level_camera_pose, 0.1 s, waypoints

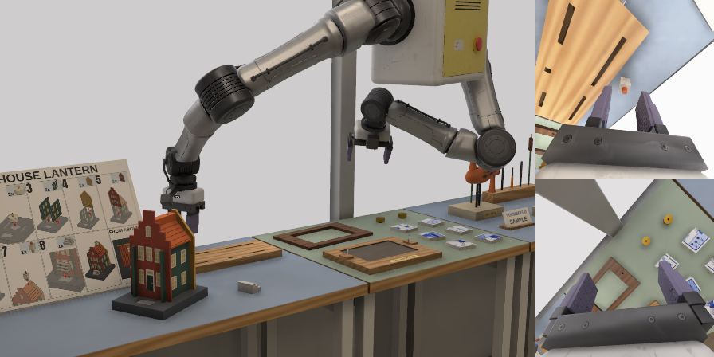R 281 368 2198, -7 88 47, 100 8 -1, 94. L -212 506 1920, 0 100 0, -88 0 47, 39. Base. Camera 582, 0 19 98, 100 0 0
R570592799493588547600508499094 L447626730500600500412500547039 B500500500

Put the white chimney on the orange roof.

L447630730500600500412500548040
